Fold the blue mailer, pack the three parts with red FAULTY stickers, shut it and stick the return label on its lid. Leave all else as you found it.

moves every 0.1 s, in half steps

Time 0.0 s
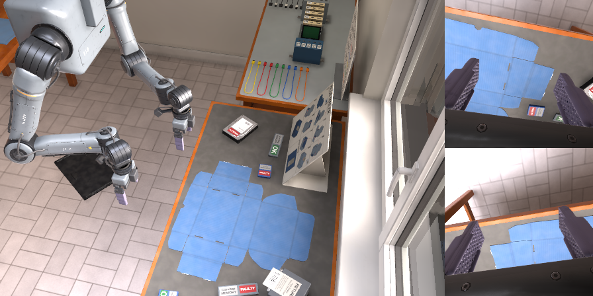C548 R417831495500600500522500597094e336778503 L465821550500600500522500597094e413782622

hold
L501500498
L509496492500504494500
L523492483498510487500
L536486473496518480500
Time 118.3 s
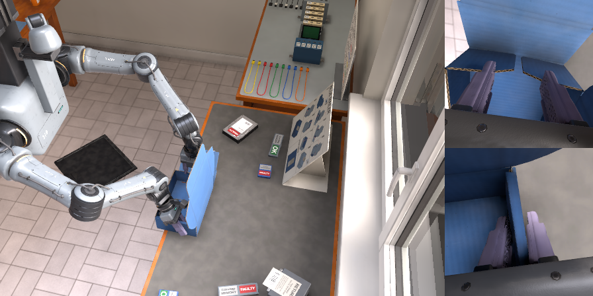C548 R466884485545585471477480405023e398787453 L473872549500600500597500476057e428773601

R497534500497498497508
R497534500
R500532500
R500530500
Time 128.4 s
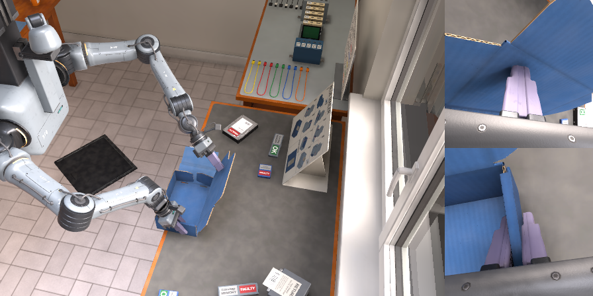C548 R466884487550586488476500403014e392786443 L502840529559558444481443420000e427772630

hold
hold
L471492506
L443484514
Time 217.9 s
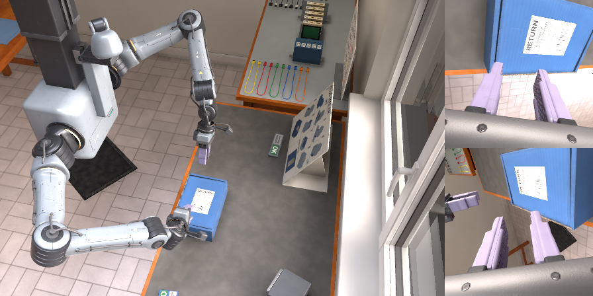C548 R473837478520557580486582444031e388767404 L484844542491593463478462410040e472746634

done
